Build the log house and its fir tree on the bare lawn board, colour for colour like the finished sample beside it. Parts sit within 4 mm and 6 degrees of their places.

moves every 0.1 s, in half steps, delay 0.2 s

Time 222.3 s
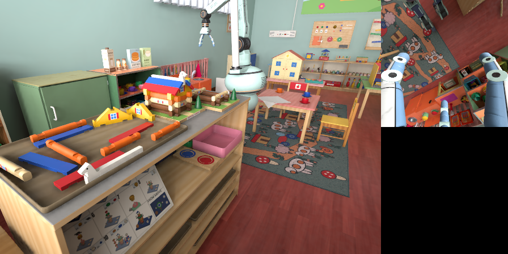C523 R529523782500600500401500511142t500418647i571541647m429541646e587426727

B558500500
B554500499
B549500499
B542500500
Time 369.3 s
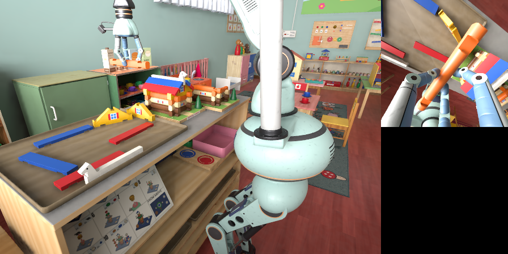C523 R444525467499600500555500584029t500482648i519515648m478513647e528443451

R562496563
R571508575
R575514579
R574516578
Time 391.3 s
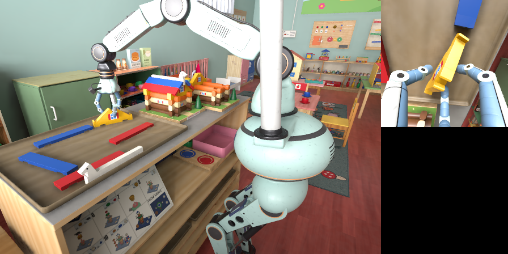C523 R416582477499600501441499581045t500469646i527516647m473516647e493481460

Rt500508499i496497499m503497499
Rt500511498i494495498m504495499
Rt500514497i493493497m506493498
Rt500515495i492490496m507490497
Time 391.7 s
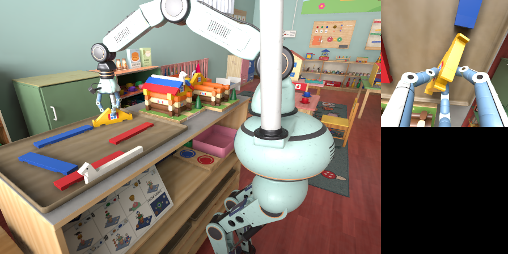C523 R416582477499600501441499581031t500480648i521514647m479514647e493481460

R500502500t500516493i492488495m508487496
Rt500516491i492485495m508485495
hold
hold
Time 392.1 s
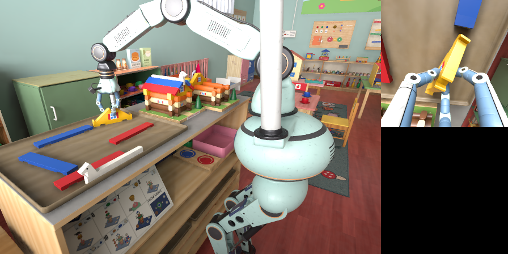C523 R416582477499600501441499581028t500481648i520514647m480513647e493481460

hold
R500490500
R500474500
R500454500
R502436501
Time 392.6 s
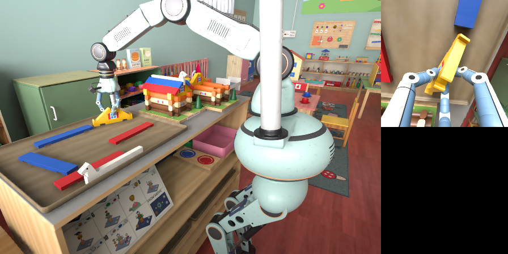C523 R416579477499600501441499581028t500480648i519513647m480512647e494480459

R505416503
R509402505
R516394509500498500500
R523396512
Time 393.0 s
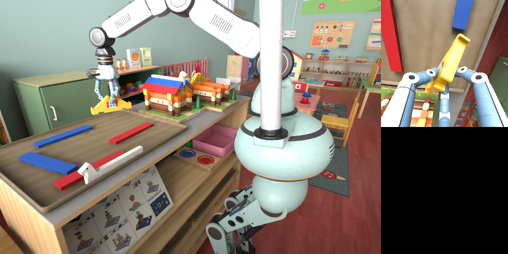C523 R417559478498600501441498581028t500480648i519513647m480512647e499472459

R532402517499496497500
R540408522499494497500
R553414528500492500500
R566426533500492500500
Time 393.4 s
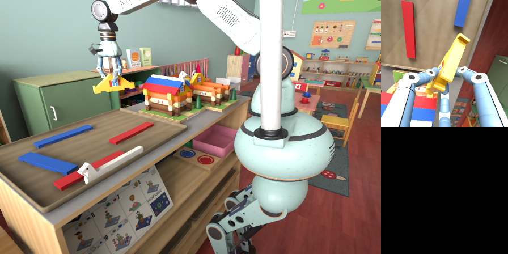C523 R424540482499600501439499579028t500480648i519513647m480512647e507461459

R577444539498494499500
R583460545499494497500
R588474547501492498500
R592486548501492498500
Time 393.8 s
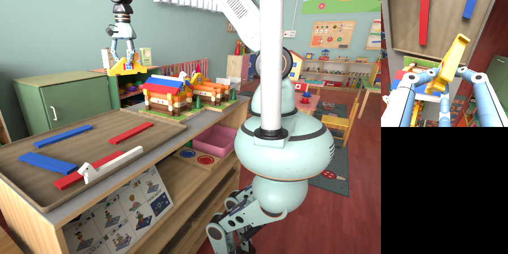C523 R442526492499600500434499575028t500480648i519513647m480512647e521449460

R594492549500494500500
R592494549500494500500
R592496549499492497500
R592496549499492497500
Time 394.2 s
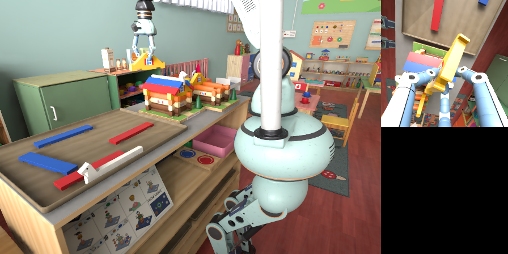C523 R463524503498600500430499571028t500480648i519513647m480512647e536441460

R592494549501494498500
R592494548501494498500
R592494548501492498500
R593496550500492500500
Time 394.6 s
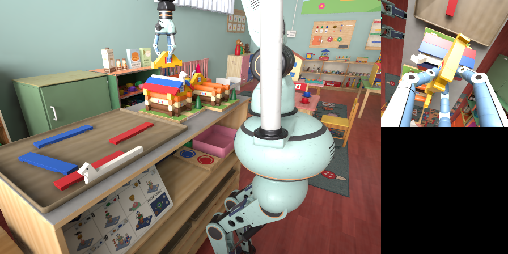C523 R484523513499600500426499567028t500480648i519513647m480512647e546436459

R592496549500494500500
R592494549501494498500
R592494549501492498500
R592494549501492498500
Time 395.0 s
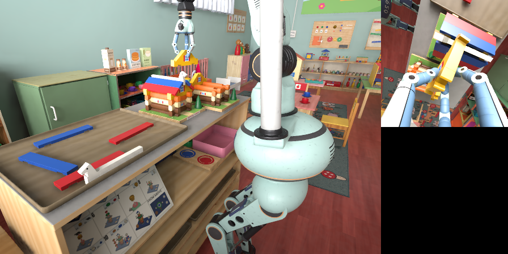C523 R502523523499600499423499563028t500480648i519513647m480512647e553434457

R592498549501494498500
R592502549499494497500
R591512551499492497500
R587526549501492498500
